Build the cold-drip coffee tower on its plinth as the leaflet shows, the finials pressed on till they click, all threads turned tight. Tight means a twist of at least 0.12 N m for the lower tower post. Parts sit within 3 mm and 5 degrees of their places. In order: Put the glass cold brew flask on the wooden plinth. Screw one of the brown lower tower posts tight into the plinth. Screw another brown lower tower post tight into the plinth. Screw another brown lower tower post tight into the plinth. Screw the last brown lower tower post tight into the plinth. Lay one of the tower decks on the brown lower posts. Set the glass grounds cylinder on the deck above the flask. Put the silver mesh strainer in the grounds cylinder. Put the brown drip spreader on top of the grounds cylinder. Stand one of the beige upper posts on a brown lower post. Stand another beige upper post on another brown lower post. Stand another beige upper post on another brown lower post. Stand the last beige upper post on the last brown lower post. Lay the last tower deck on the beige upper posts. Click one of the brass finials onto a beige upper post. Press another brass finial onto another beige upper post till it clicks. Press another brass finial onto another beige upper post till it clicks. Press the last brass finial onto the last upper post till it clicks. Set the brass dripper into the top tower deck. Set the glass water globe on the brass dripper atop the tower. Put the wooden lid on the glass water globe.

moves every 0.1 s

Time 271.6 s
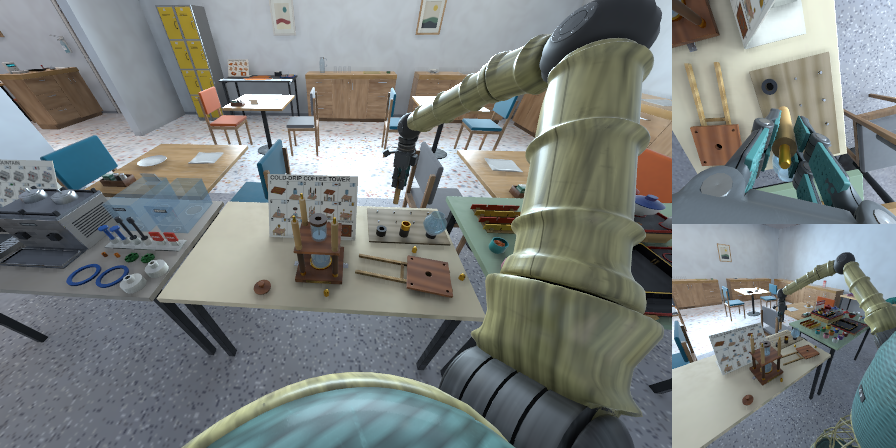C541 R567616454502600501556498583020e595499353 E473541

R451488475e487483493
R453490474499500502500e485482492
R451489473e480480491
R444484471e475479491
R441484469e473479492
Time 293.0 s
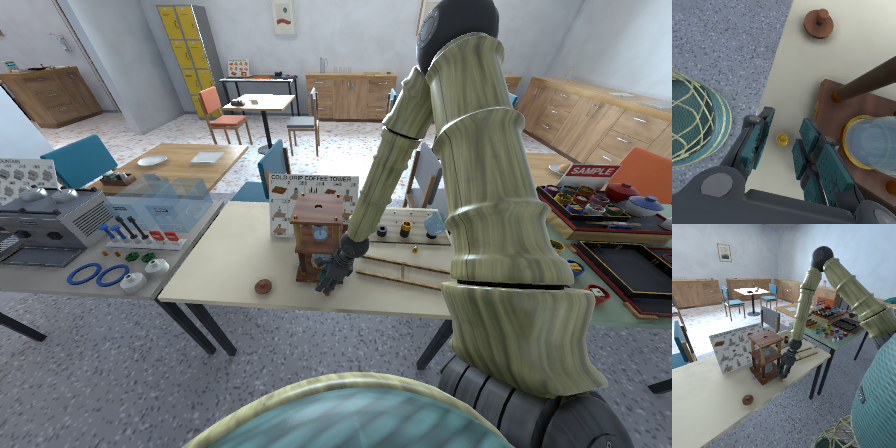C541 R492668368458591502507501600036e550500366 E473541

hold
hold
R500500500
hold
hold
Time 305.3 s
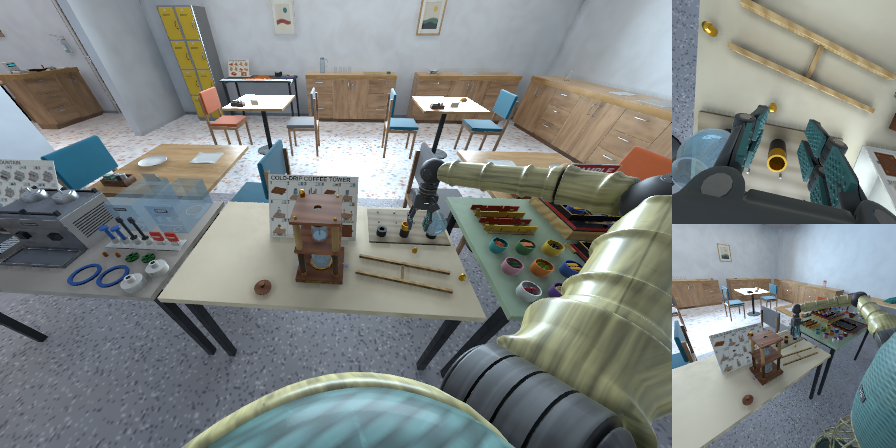C541 R587649422499600494401500514050e653556331 E473541

R517557499506494499500
R510552499505495499500
R503539499503496499500e496502506
R499526498502498499500e495501507
R498511498
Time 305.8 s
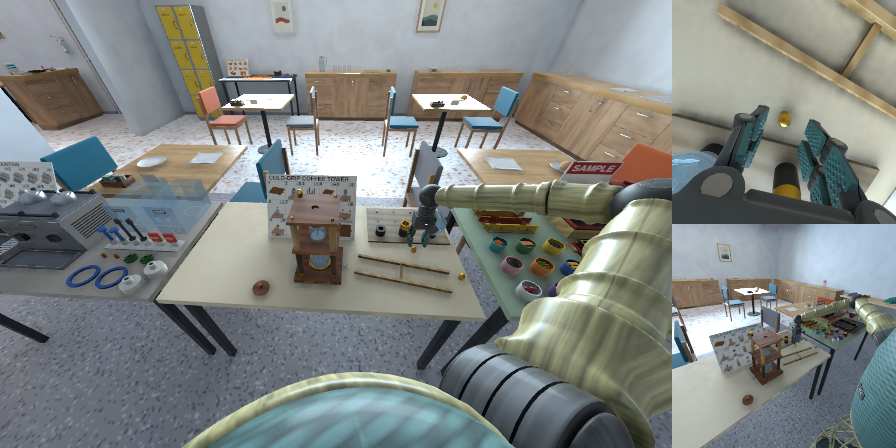C542 R589671421500600499400500507050e649560331 E473541

R497501498
hold
hold
hold
hold
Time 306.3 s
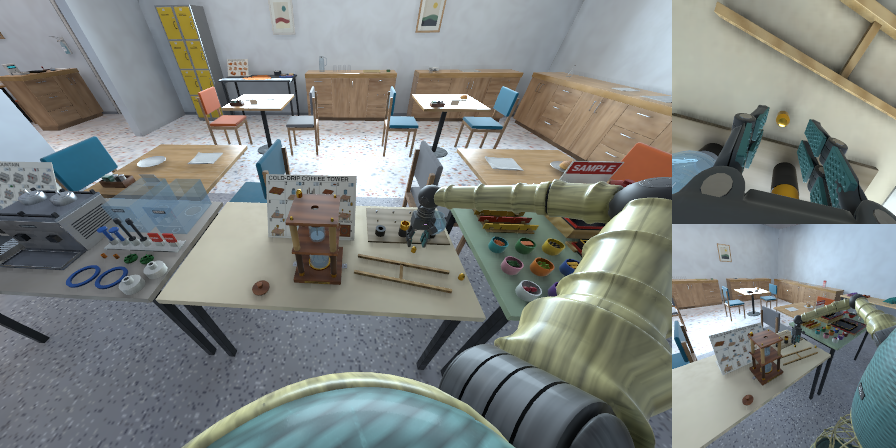C541 R589670421500600500400500507050e649560331 E473541

hold
R500502499
R500502499
hold
hold
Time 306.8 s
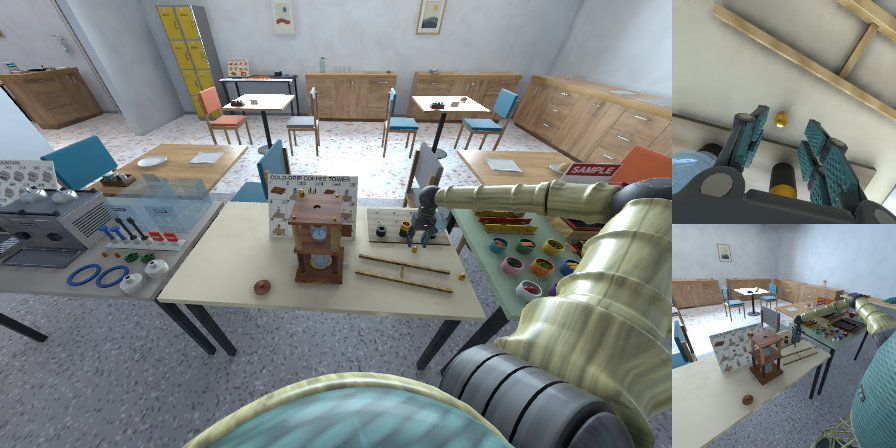C541 R591670422500600500400500507050e652560333 E473541

hold
R504510500
R506518500
R505523500
R502523500
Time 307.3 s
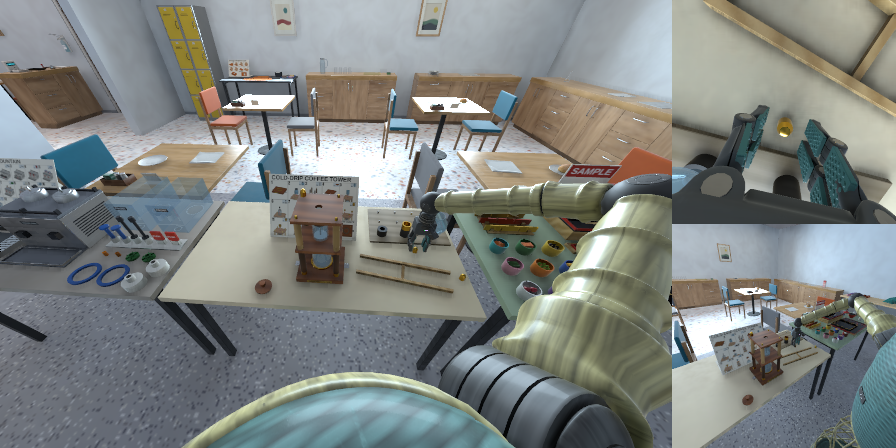C541 R594678423500600500400500507050e651559336 E473541

R500519500
R499512500
R498504499
hold
hold
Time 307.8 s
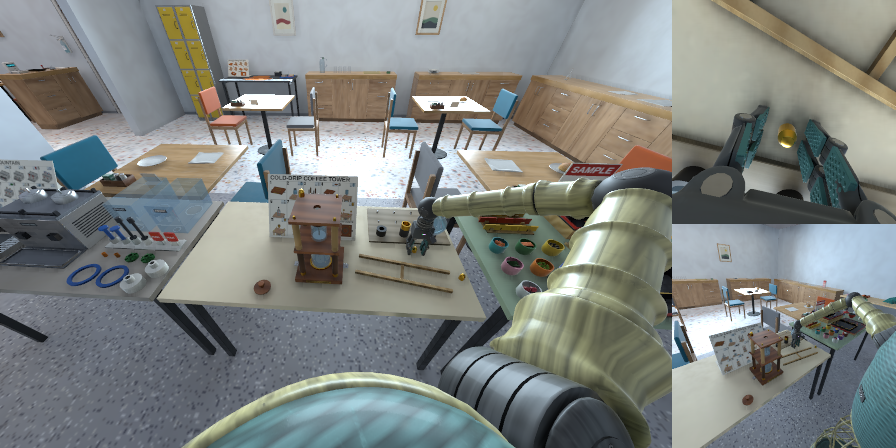C541 R592683422500600500400500507050e647558338 E473541

hold
hold
hold
hold
R499498499
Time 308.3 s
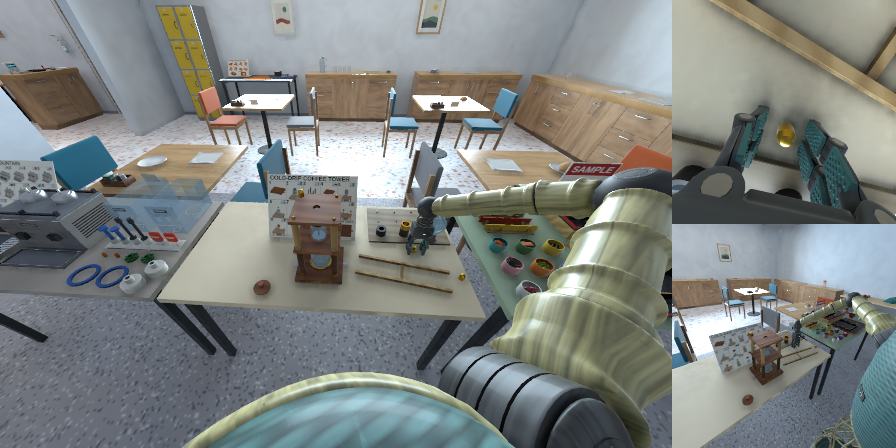C541 R592683422500600500400500507050e646558338 E473541

hold
hold
hold
hold
R500500500500500500460
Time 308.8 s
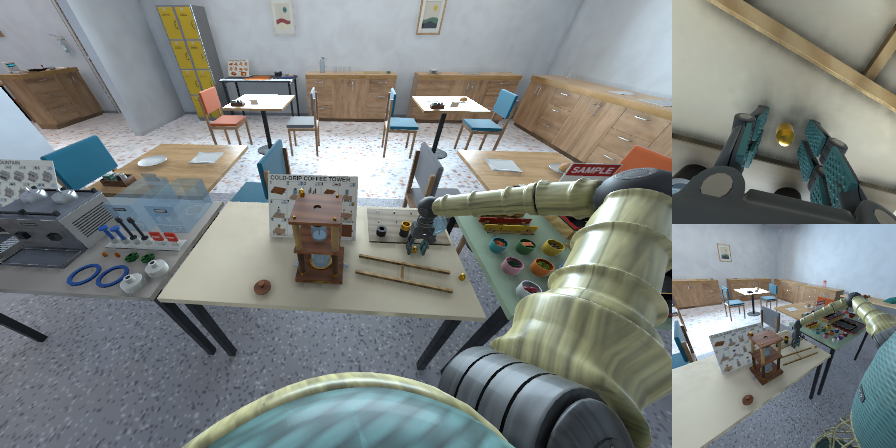C541 R592682422500600500400500507050e647558338 E473541

R500500500500500501460
R500500500500500501460
R500500499500500500469
hold
hold
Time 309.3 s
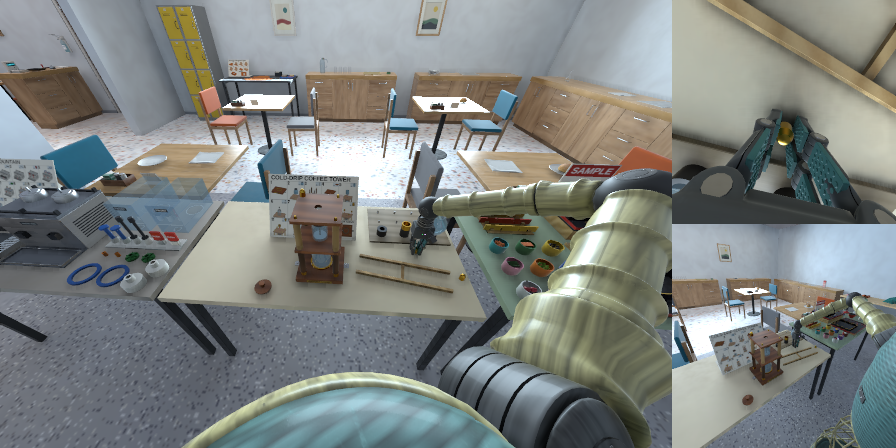C541 R593682422500600500400500507018e649558338 E473541

R500497500
R500491500
R500482500
R500475499e512508486
R499475499
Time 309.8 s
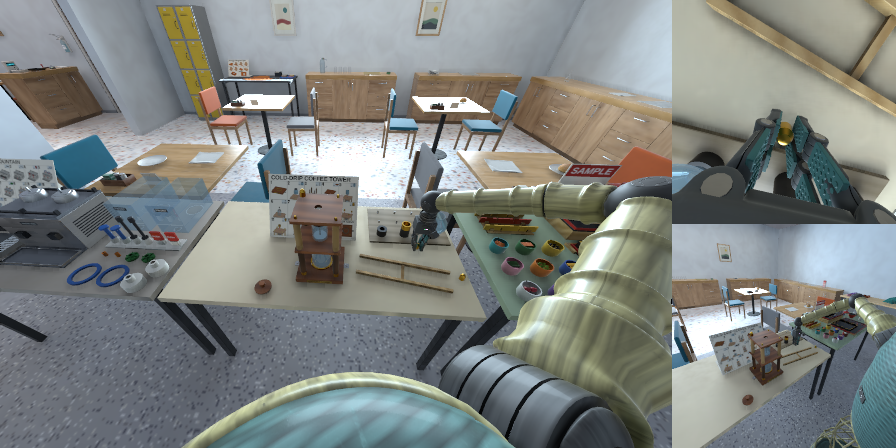C541 R594674422499600500400499507018e652560334 E473541

R499480499
R499488500
R499495499
hold
hold
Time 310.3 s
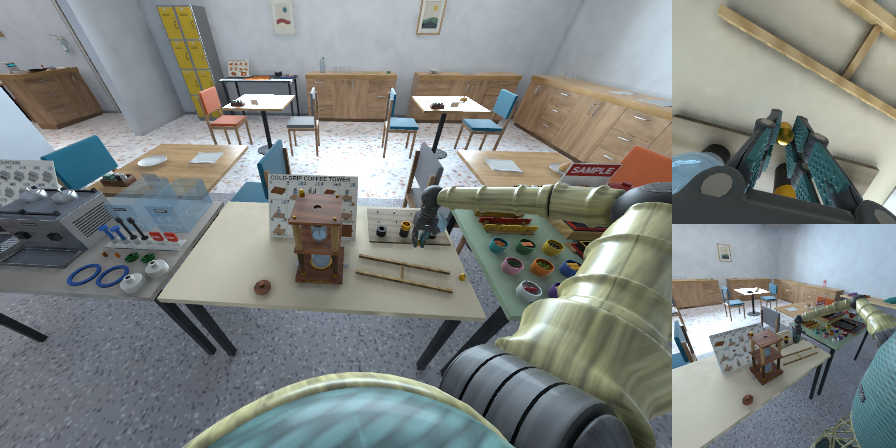C541 R592670422499600500400499507018e653561331 E473541

hold
R498488499
R497474499
R492458498500498500500e511516486
R487446496500496500500e510520486
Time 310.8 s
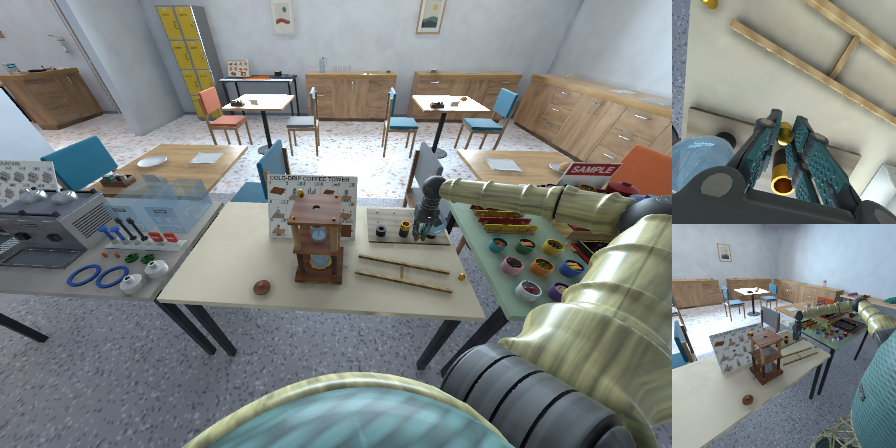C541 R590657421499600500400499505018e655566326 E473541

R480440494500494499500e505511494
R471440491499493499500e499496502
R462443489499493499500e494480508
R456448487499494500500e490471512
R450452486499494500500e486465515
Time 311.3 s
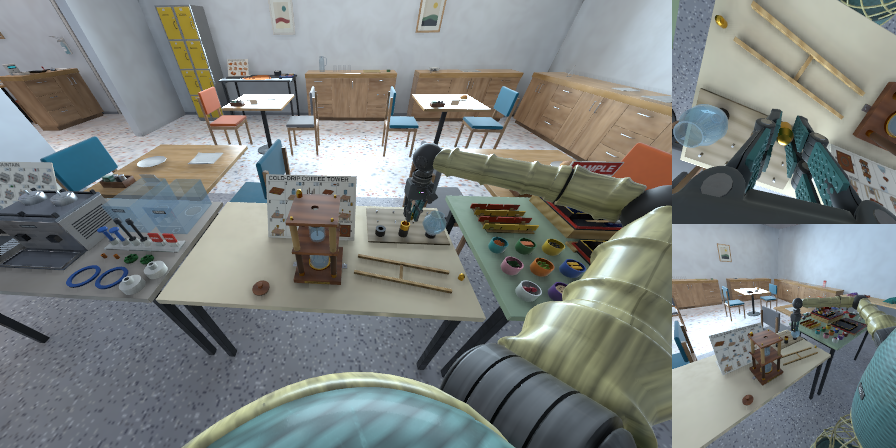C542 R571627416500600500400500494018e652561327 E473541

R446457484499493500500e483463516
R442462484500493500500
R440466484500493501500
R439471483499493501500
R439474483499494501500
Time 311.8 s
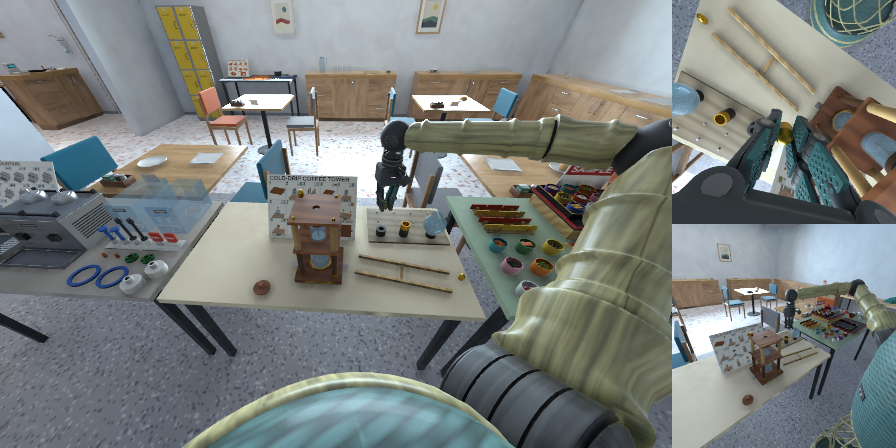C541 R542608408501600500402501481018e640535339 E473541

R440478484499494501500e467468518
R441481485499493501500e465471519
R441483485499493502500e460470519
R440486485499493502500e455469519
R436487483500493501500e451472519
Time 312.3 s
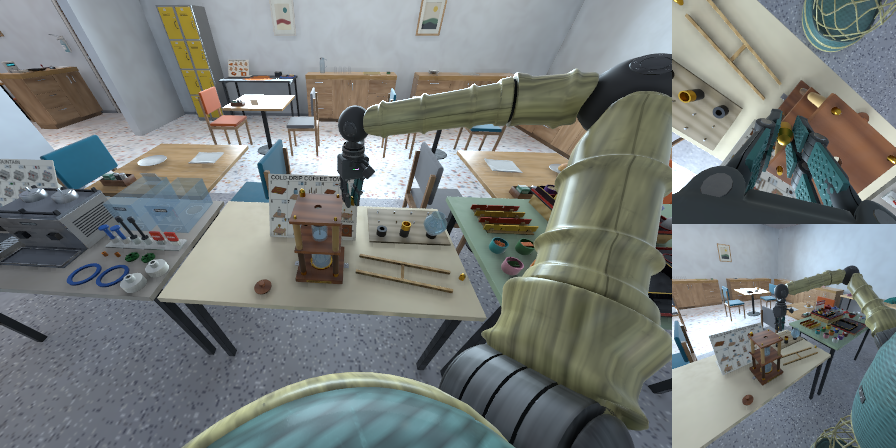C541 R511598401500600500405500469018e620516350 E473541

R432487481500493501500e448473519
R431490480500494501500e446476518
R433493481500494501500e443477516
R440500483499494501500e444478511
R447505485499494501500e449485510
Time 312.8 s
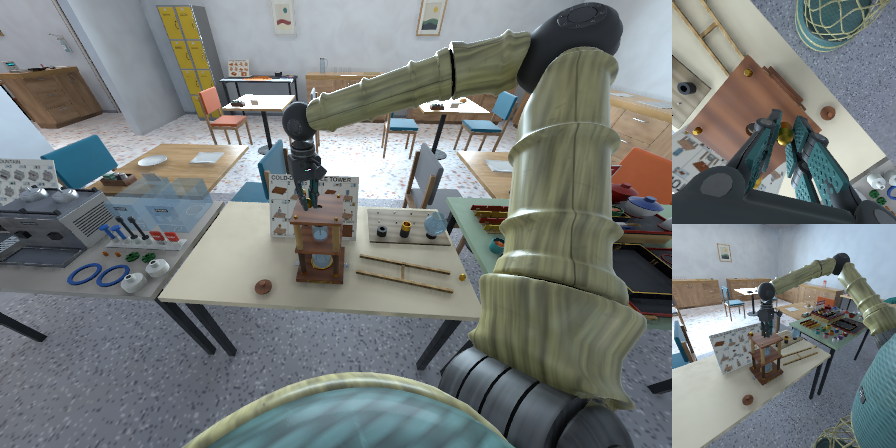C541 R479594392501600500409500459018e591502359 E473541

R461510488
R477513493
R492510497
hold
R499501499
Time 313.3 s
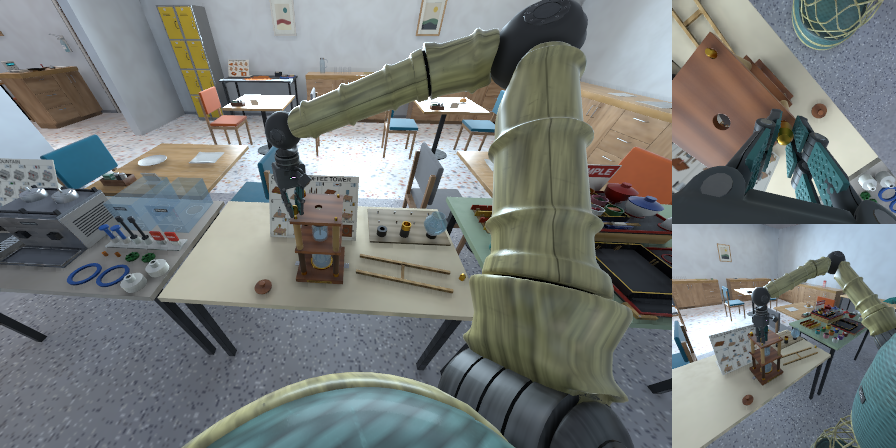C541 R471598390500600500410500457018e580501362 E473541

R498500499
hold
hold
R501501500
R501501501
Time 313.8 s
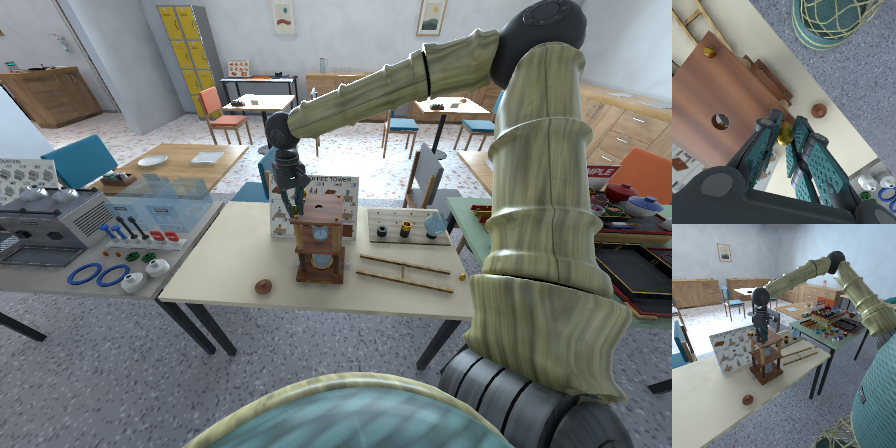C541 R471599390500600500410500457018e580501362 E473541

hold
hold
hold
R499501499
R499503500
R499505501
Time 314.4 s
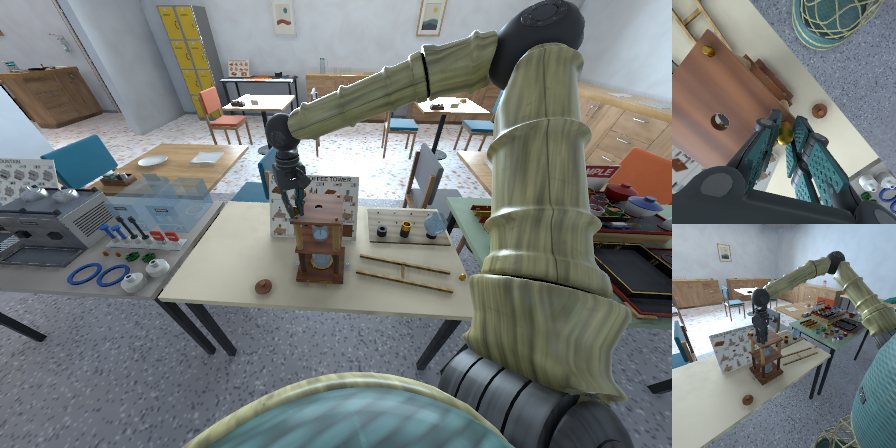C541 R471600390500600500410500457018e580502362 E473541

R500505500
R500505500
R500505499
R499506499
R499506500
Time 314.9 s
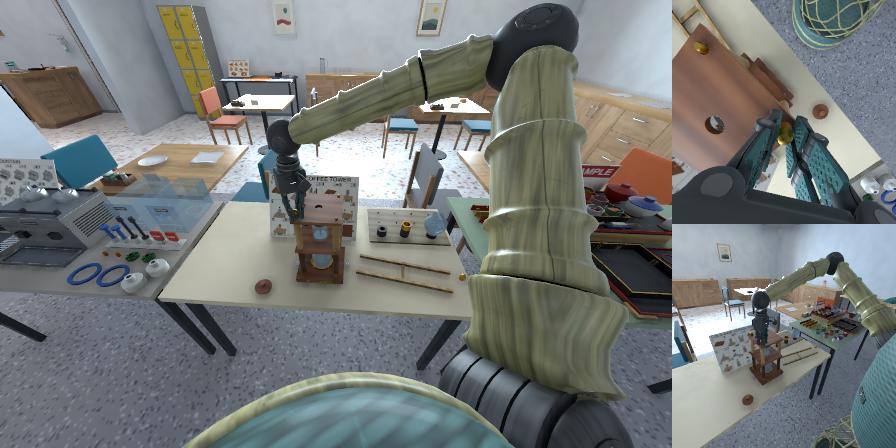C541 R470603390500600500410500457018e579502363 E473541

R500505500
R500503500
R500503499
R500504499
R500506500
R500507500
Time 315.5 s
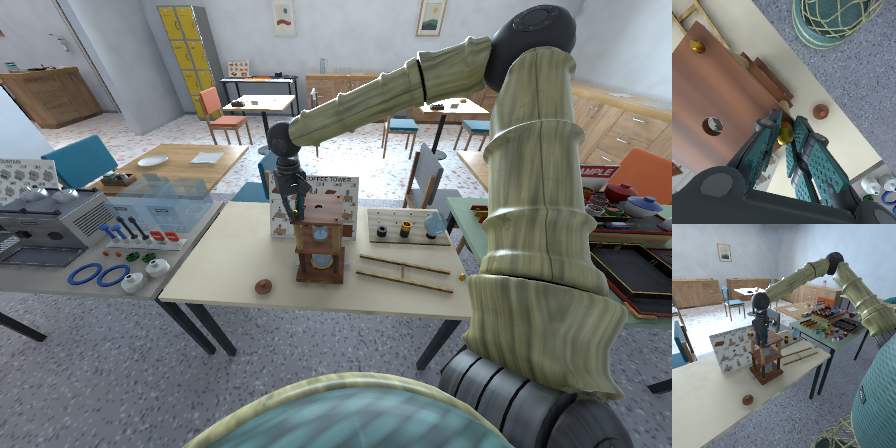C541 R470604391500600500410500457018e579503364 E473541

R500508500
R500510500
R500500501
hold
hold
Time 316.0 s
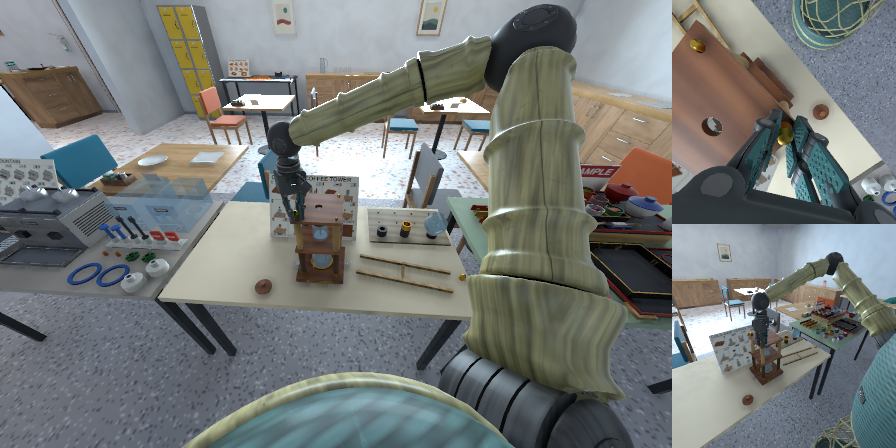C541 R471604390500600499410500457018e579503363 E473541

hold
hold
hold
R500500499500500500518
hold
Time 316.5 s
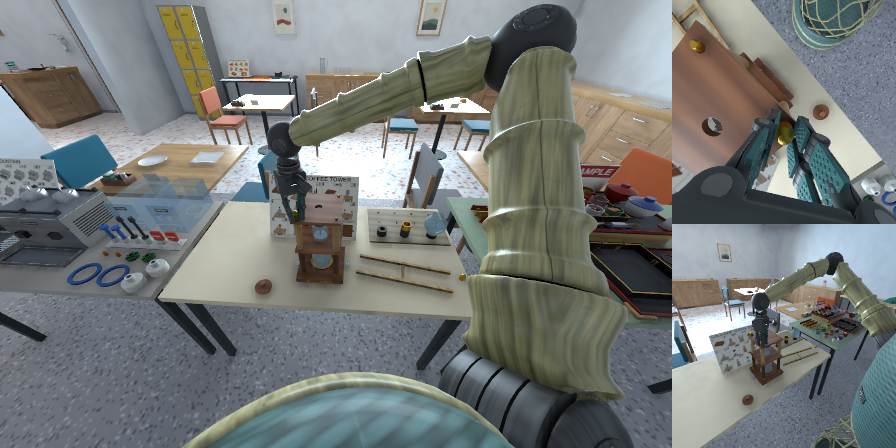C541 R471604390500600500410500457030e579503363 E473541

hold
hold
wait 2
R499489500
R500479501
R503470502
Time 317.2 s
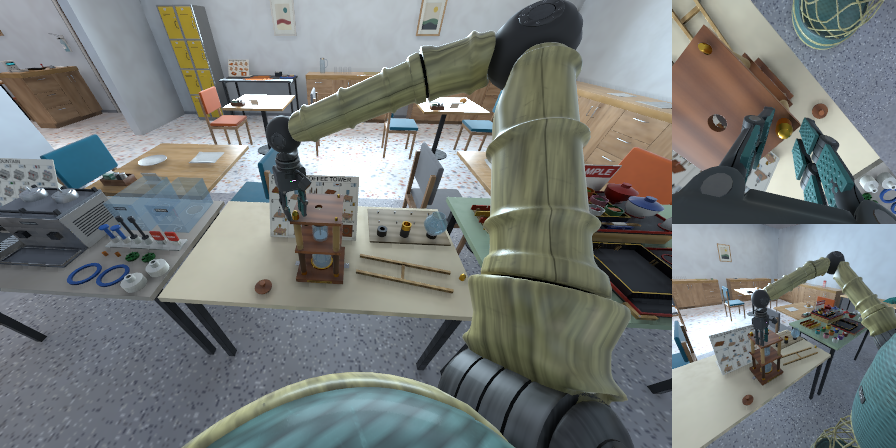C541 R471600390500600500410500457036e580501362 E473541

R508469506501501500500
R520474517502507501500e523497490
R534484526503513501514e533502490
R548494532505520502500e539504487
R554503532507524502500e541504484
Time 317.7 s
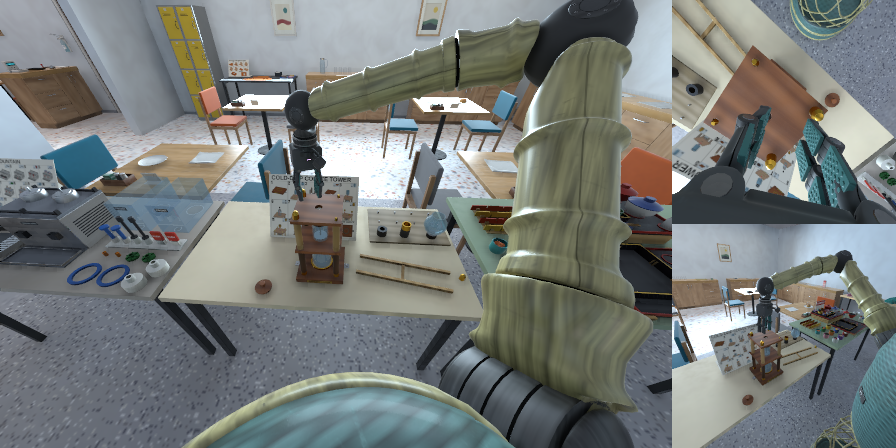C541 R485589400498600505404499474050e594500355 E473541

R557509529507526501500e540506484
R557513526507526500500e537507484
R559516524508526499500e534507484
R561519520508526498500e532508484
R560520515507526497500e529508485
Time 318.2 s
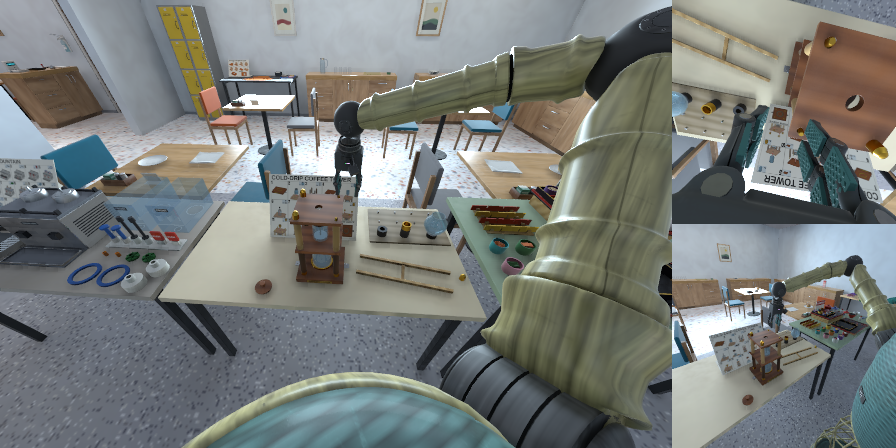C541 R516596414503598518402499521050e614504347 E473541

R560522512507526496500e527509486
R561524509507526496500e525509486
R561525506507526495500e523509487
R561525502506527494500e520509488
R560526499506527494500e518508489
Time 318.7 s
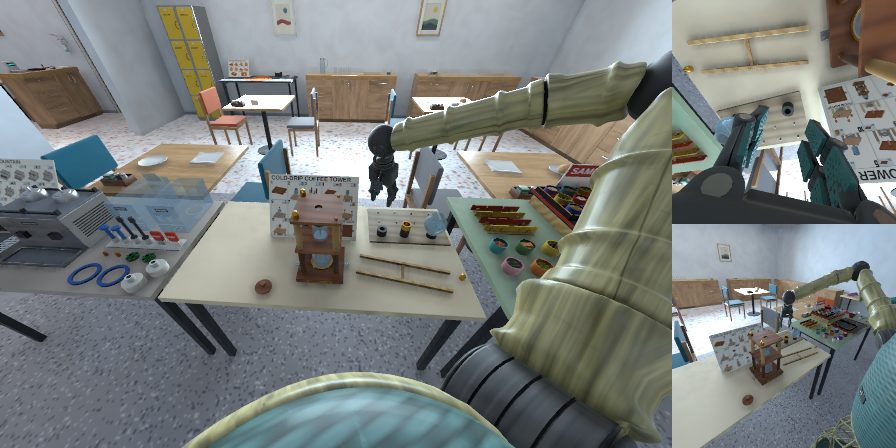C541 R549609418520595524423499564050e628510339 E473541

R561528496505526494500e516508490
R560528493504526493500e514508492
R559529489504527492500e512509494
R558529486503526492500e510508495
R557529483502526492500e509508496
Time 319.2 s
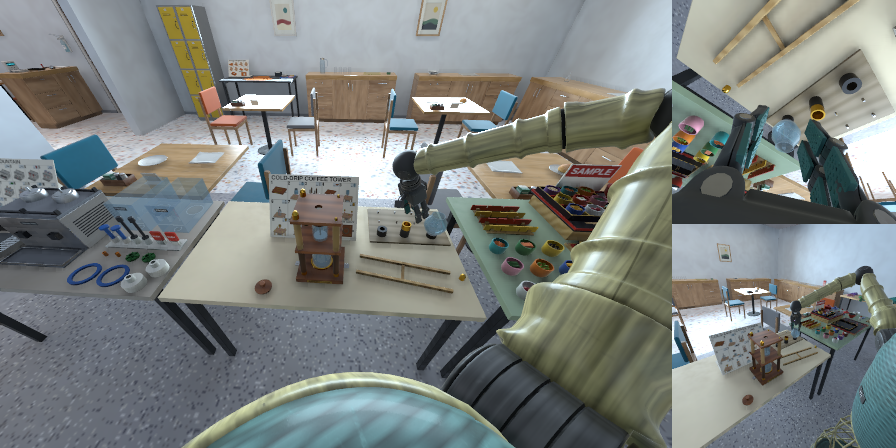C541 R578623415538591518458500591050e637516334 E473541

R556530480502526492500e507509497
R554531478501527491500e507510499
R553532476500527491500e502508503
R551533473500526491500e482486511
R549534471499526492500e471478517
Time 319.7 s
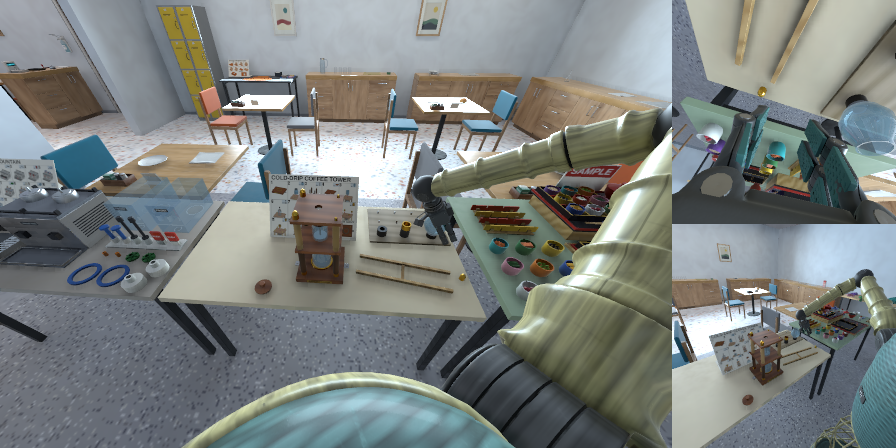C541 R609643402555583494510500600050e638518334 E473541

R545534469498526492500e483496516
R541536468498526492500e501519512
R536538470498524493500e508531511
R529538477497520495500e508531510
R517532485498513497500e506527508
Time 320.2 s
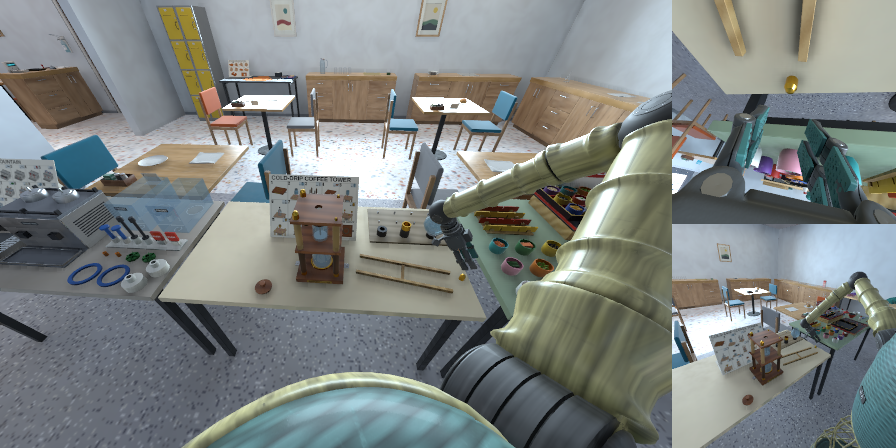C541 R630663387556575465552500585050e637526341 E473541

R506521492e503518506
R500509495500501499500e502509503
hold
hold
hold
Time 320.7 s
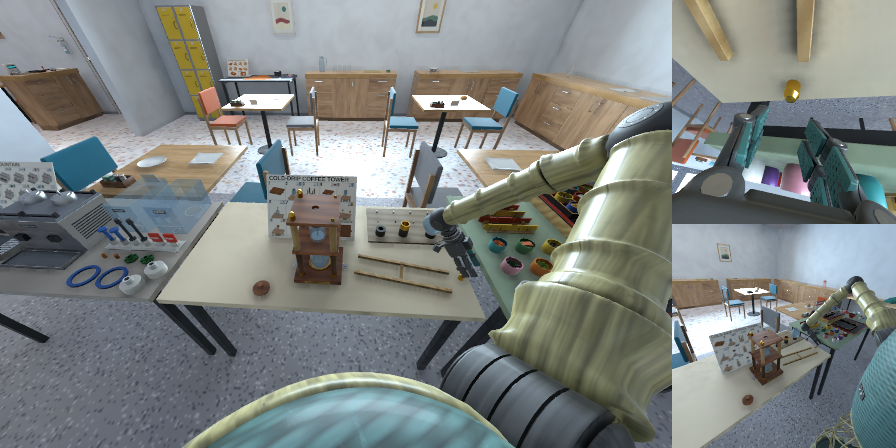C541 R629669383555574462556500583050e633530340 E473541

R496498499
hold
R497503499
R496511499
R497518500500501501500
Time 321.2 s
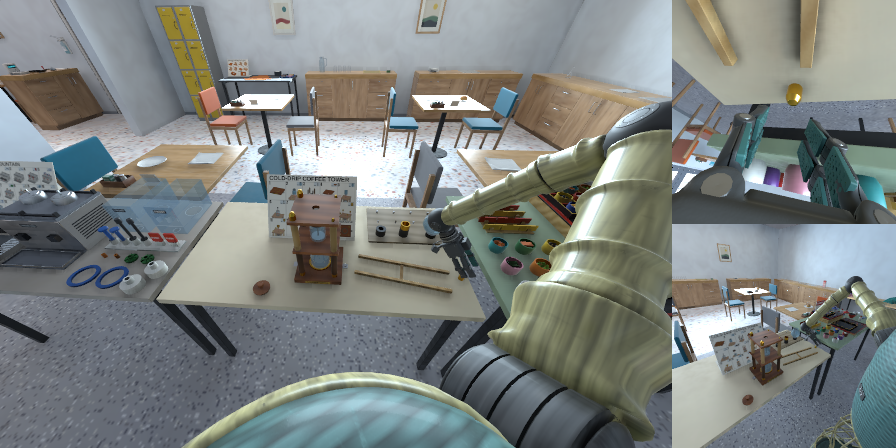C541 R628670383556574462556500583050e634531342 E473541

R499522500e507525504
R502521500e507524503
R503518500
R503512501
R502506501
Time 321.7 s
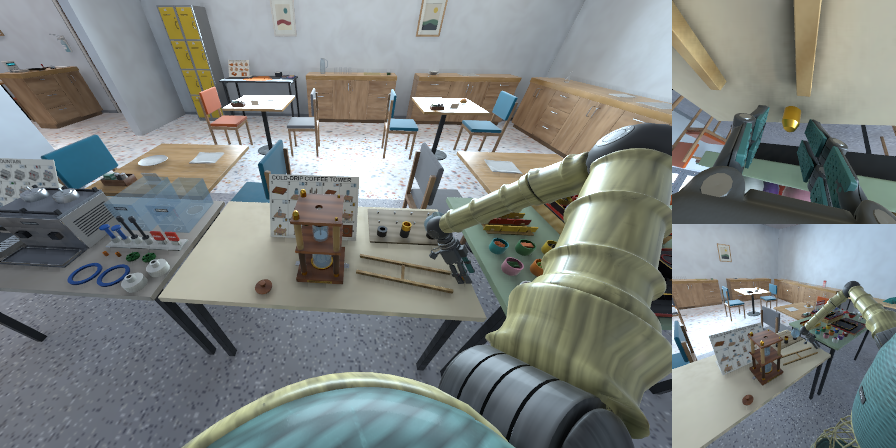C541 R631679385555574462557501582050e638540346 E473541

R500500500501500500500
hold
hold
hold
hold
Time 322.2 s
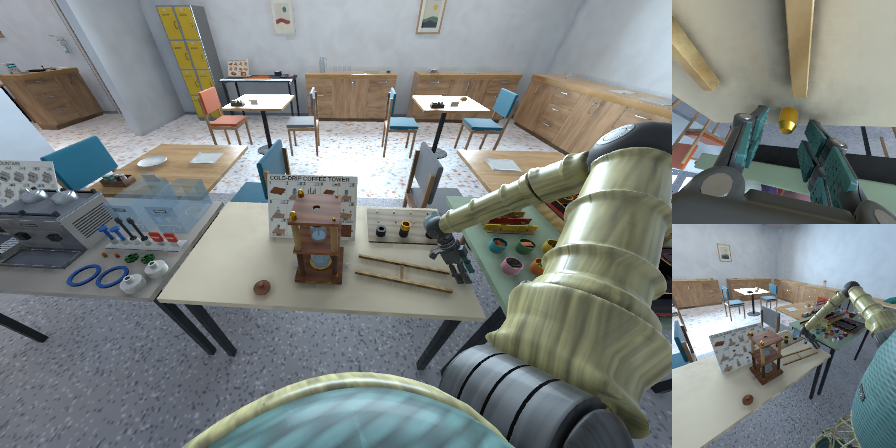C541 R629680384555575462557500582050e635539344 E473541

R496497498
R496497498
R497498498
hold
hold
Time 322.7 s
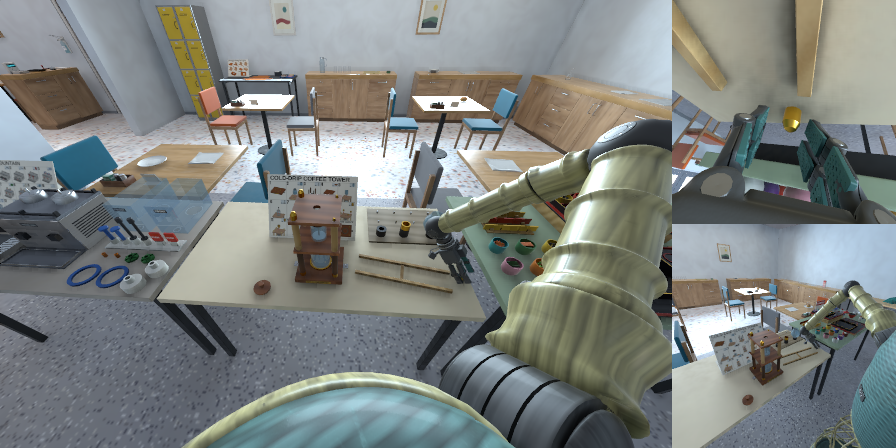C541 R628678383555574462557500582050e636538345 E473541

R500501500
hold
R504502501
R507502502
R506501502
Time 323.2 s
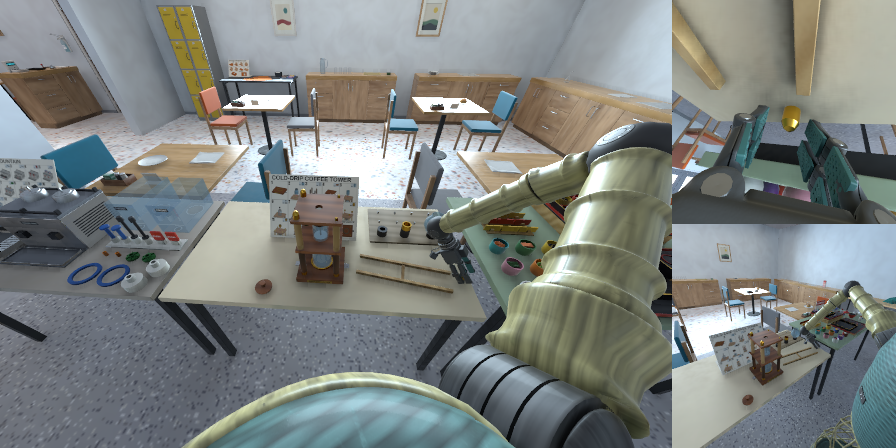C541 R632679385555574462557500582050e638539346 E473541

hold
hold
hold
R498498499500500500460
R498498499500500500460
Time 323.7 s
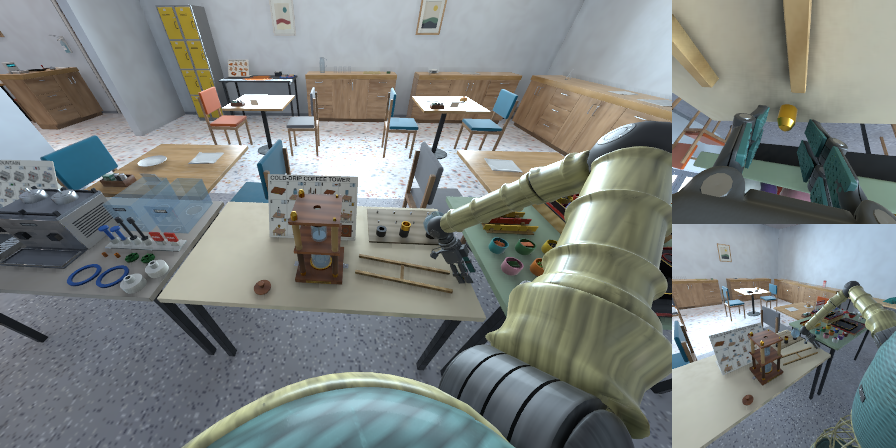C541 R631679384555575462557500582048e636539345 E473541

R498498499500500500460
R498499499500500499471
hold
hold
R500498500
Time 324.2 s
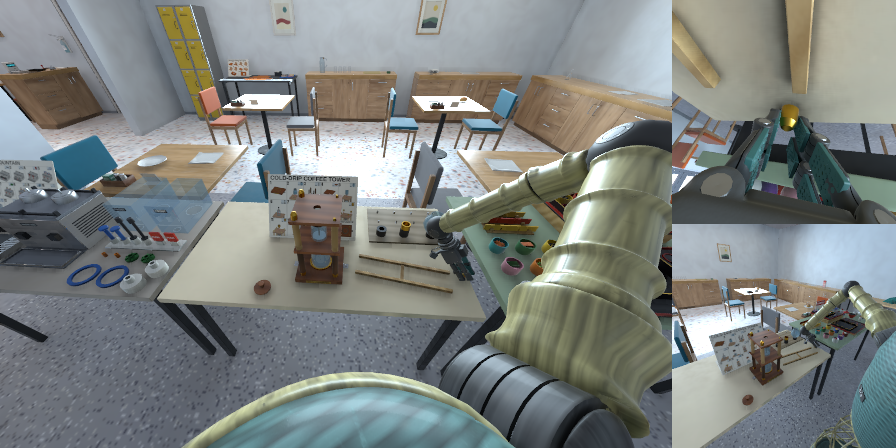C541 R630679384555574462557500582021e636538345 E473541

R500493499e505499495
R500486500e505492492
R500478500e502486492
R500474500500500500500e500482492
R500478500e499483493
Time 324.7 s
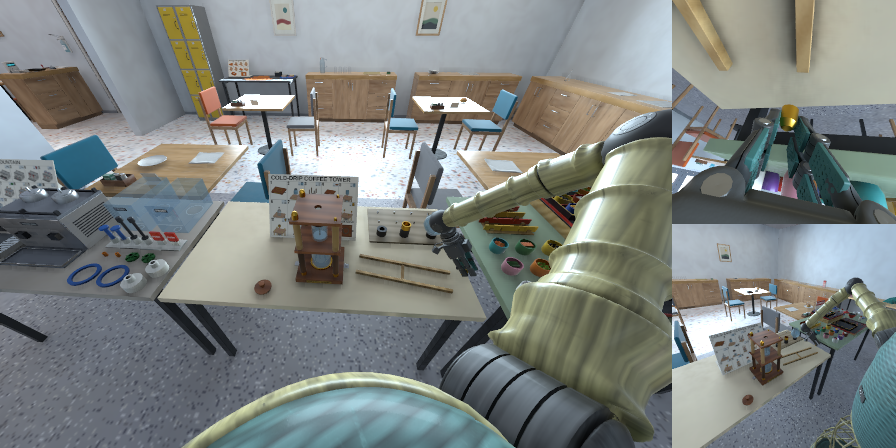C541 R631670385555575462557500582021e638532342 E473541

R500484500e499490496
hold
R500498499
hold
hold
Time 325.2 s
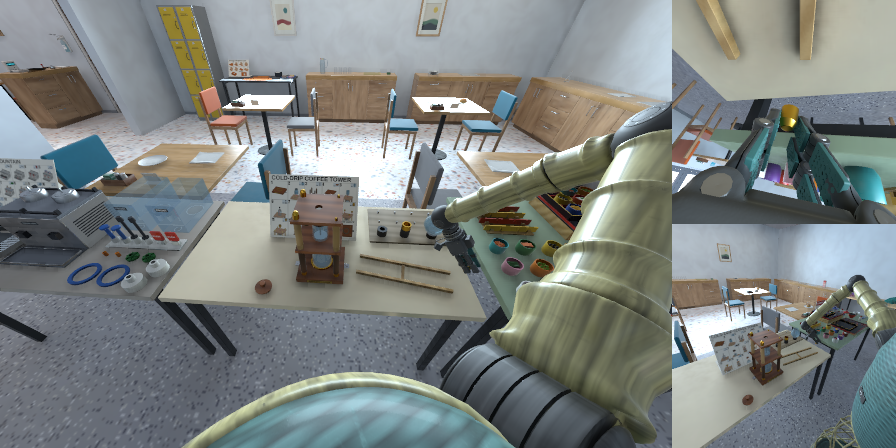C541 R632666385555575462557500582021e638529341 E473541

hold
hold
R499499500
R500499500
hold
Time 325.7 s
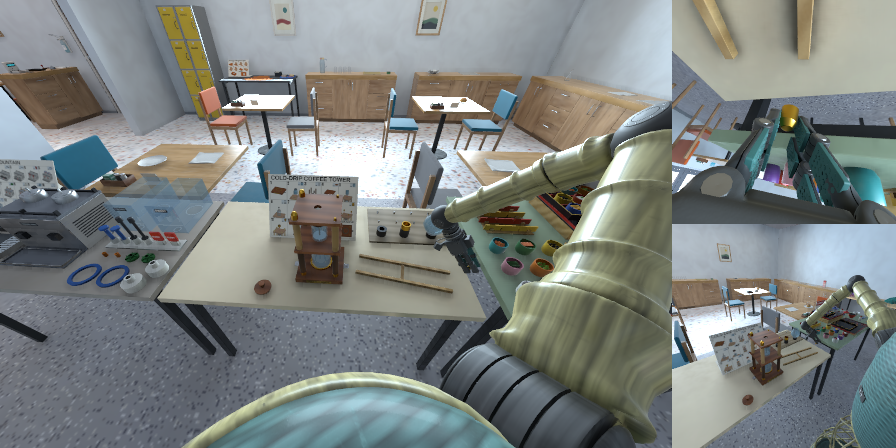C541 R631667385555575462557500582021e637529341 E473541

hold
R498498499
R495491500
R490482502500501500500e497491498
R477471506500506500500e495489499
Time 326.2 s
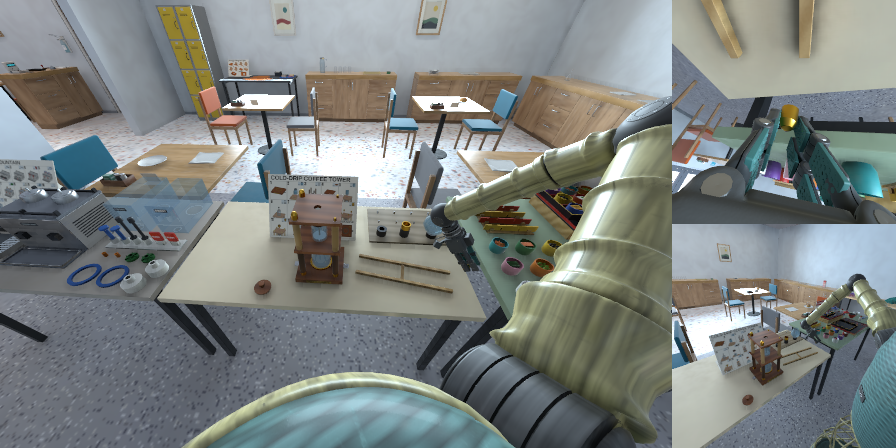C541 R629663385555575462557500582021e636526340 E473541

R464464508500512500500e492491503
R454461511499517500500e488491507
R450462512499519500500e485492510
R447464512500520500500e484494512
R447465513500521500500e482494513
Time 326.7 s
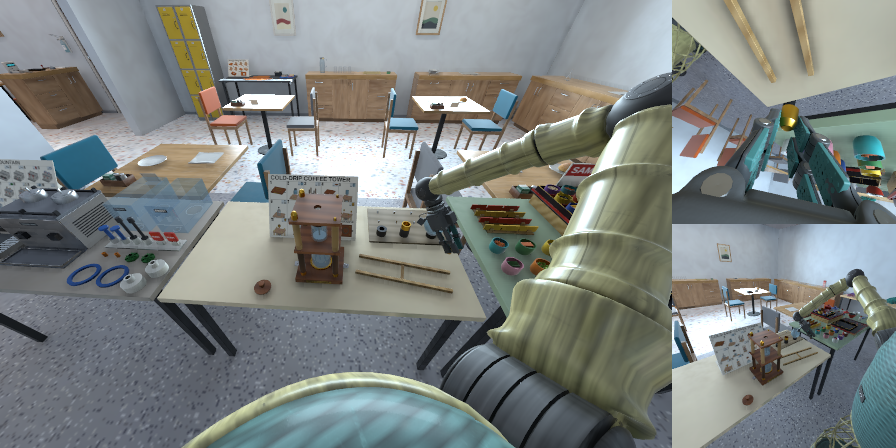C541 R606643391542575448578499562021e629520344 E473541

R447467513499521500500e481494513
R446468514499522501500e480493512
R446469515500522501500e479491511
R446469515500521501500e478490511
R445469513500521501500e479490510
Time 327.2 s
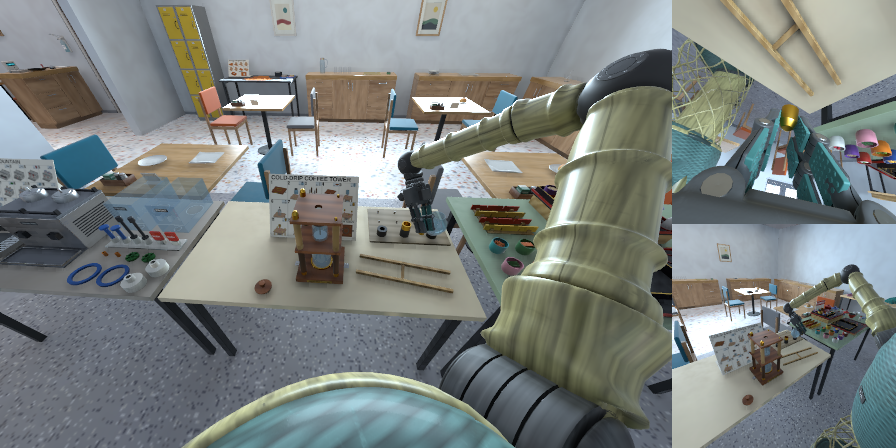C541 R581627398522575437595499532021e618514351 E473541

R444468513500521500500e479490509
R444470514500521500500
R443470514500521501500
R443471515500522501500
R443471515500522501500e480491505
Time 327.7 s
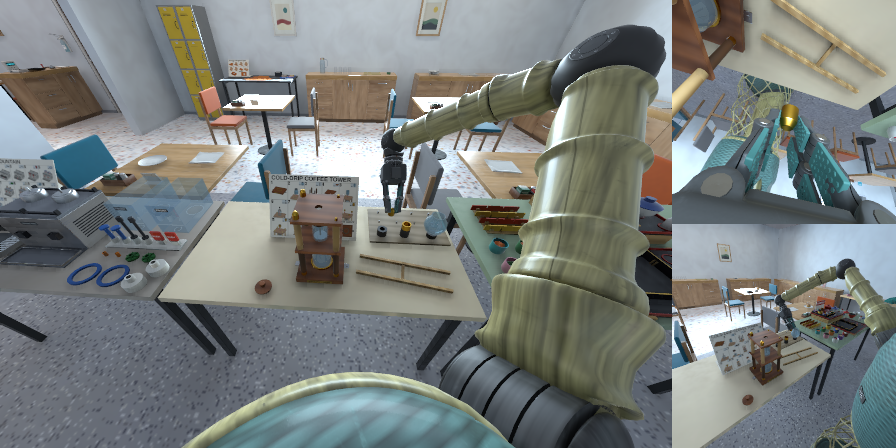C541 R549610407495575434600499492021e605508355 E473541

R442472514500521501500e481492505
R441473515500521501500
R441475516500521501500
R442477515500521501500
R448483513500519501500
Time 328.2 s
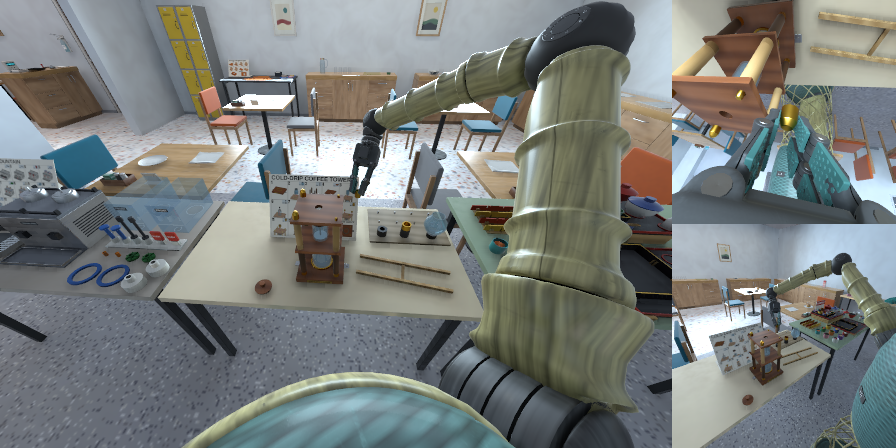C541 R518596415471574440590499456021e593502357 E473541

R456490511501515501500e484497504
R470500508500509501500
R483506505500504501500
R493506502
R498502500
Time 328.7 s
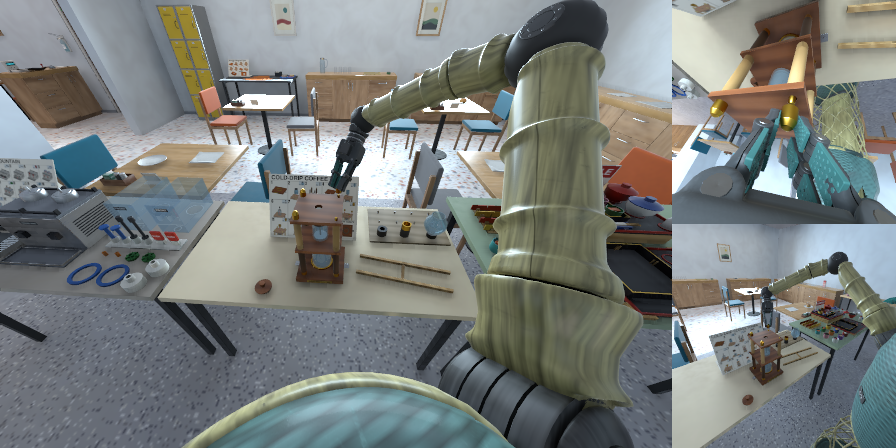C541 R505595419462574445583500444021e586502360 E473541

hold
hold
R499500500
hold
R500500500
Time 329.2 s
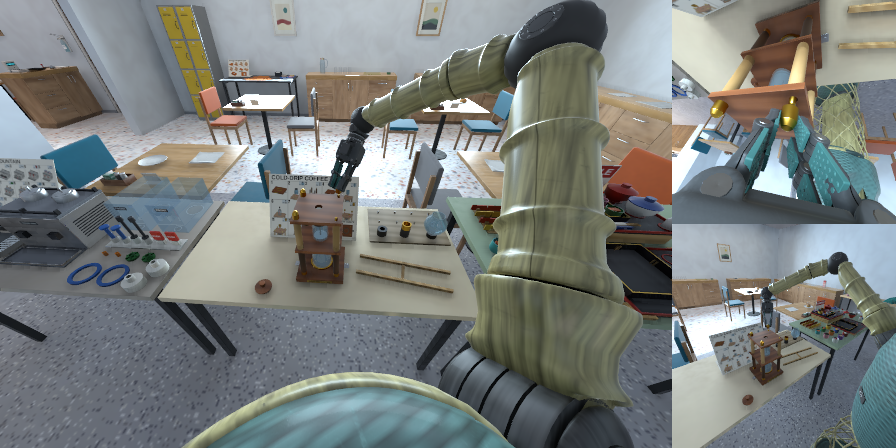C541 R504596419462574445582500443021e586502360 E473541

R500500500
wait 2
R500500499
hold
R499500499
R498502498
R498504497
